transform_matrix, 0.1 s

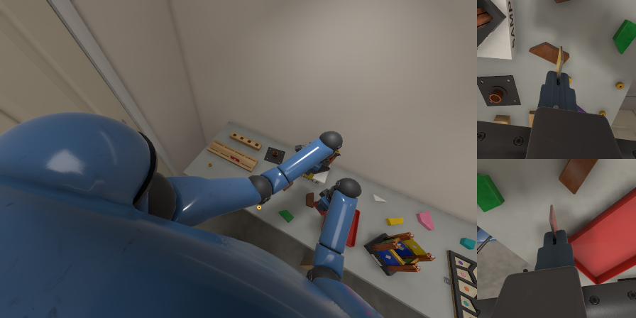R 490 -184 136, 0 1 -100, 85 -53 0, 2. L 582 -59 226, 0 1 -100, -100 10 0, 2. Base. Camera 88 33 891, 48 29 -83, 51 -86 0
right matrix: 0.527 0.850 0.003 0.490 0.850 -0.527 0.007 -0.184 0.007 -0.001 -1.000 0.136; gripper: 0.002
left matrix: -0.098 -0.995 0.001 0.582 -0.995 0.098 0.013 -0.059 -0.013 0.000 -1.000 0.226; gripper: 0.002
base: 0.000 0.000 0.000

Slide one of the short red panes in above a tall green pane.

right matrix: 0.527 0.850 -0.001 0.492 0.850 -0.527 0.003 -0.182 0.002 -0.002 -1.000 0.135; gripper: 0.000
left matrix: -0.098 -0.995 -0.002 0.584 -0.995 0.098 0.009 -0.057 -0.008 0.003 -1.000 0.225; gripper: 0.000
base: 0.003 -0.010 -0.032
